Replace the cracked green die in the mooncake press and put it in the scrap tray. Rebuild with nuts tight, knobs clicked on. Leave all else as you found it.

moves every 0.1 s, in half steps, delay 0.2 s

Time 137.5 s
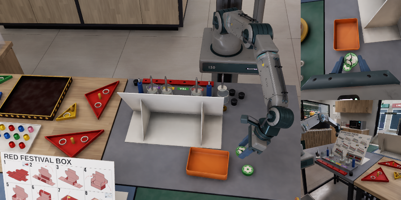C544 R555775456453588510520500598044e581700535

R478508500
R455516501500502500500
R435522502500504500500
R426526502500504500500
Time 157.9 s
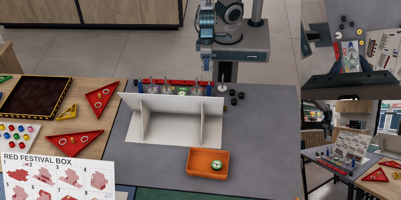C544 R529746556500600500483500402052e544646630

R421566513
R439584511
R461598508
R476600504
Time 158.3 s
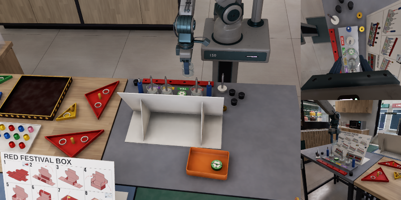C544 R510757559501600500483500402052e529652628

R488584501
R497560501
R502530501
hold
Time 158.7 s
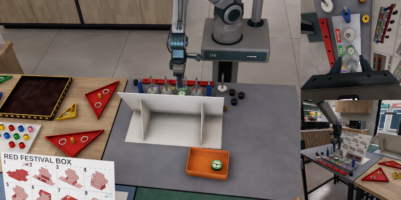C544 R505776560500600500483500402052e520660622

hold
hold
R500500500
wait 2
R500510500
R499522502
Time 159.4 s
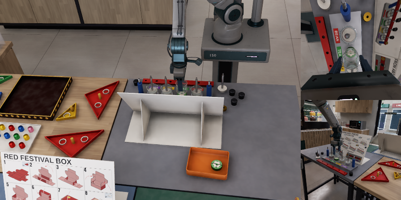C544 R505778560500600500483500402052e520660621

R499526502
R500524500
R500522500
R502520501
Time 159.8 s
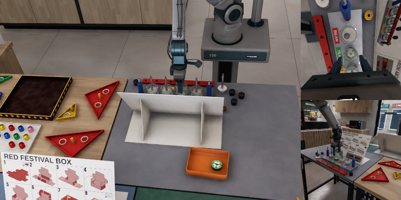C544 R505782560500600500482500402052e518662619

R500518500
R500516500
hold
hold
